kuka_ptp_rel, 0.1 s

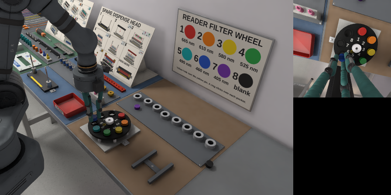R joints -31 68 10 133 -11 43 95, 399 -73 72, 1 0 -100, 59 -80 0, 23. Torso joints 729. Base. Camera -197 -570 705, 73 35 -59, 44 -90 3

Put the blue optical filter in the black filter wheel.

PTP_REL {A1 -0.05, A2 0.13, A3 0.78, A4 0.24, A5 0.34, A6 -1.19, A7 0.24}
GRIP(14.6)
